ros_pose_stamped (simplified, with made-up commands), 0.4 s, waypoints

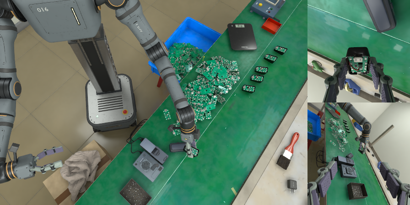R 593 -91 313, -16 97 -17, 71 23 66, 84. L 631 457 131, 53 15 -83, -74 56 -37, 41. Camera 763 239 1135, -37 7 -93, 17 99 1
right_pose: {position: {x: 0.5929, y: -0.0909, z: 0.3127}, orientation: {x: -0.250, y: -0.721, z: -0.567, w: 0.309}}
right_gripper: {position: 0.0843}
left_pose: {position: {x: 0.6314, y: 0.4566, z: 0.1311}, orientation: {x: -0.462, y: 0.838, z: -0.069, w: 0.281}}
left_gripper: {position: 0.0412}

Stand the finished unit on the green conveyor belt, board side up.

right_pose: {position: {x: 0.5929, y: -0.0906, z: 0.3127}, orientation: {x: -0.250, y: -0.722, z: -0.567, w: 0.308}}
left_pose: {position: {x: 0.6221, y: 0.5448, z: 0.0732}, orientation: {x: -0.251, y: 0.889, z: 0.093, w: 0.371}}
left_gripper: {position: 0.0326}
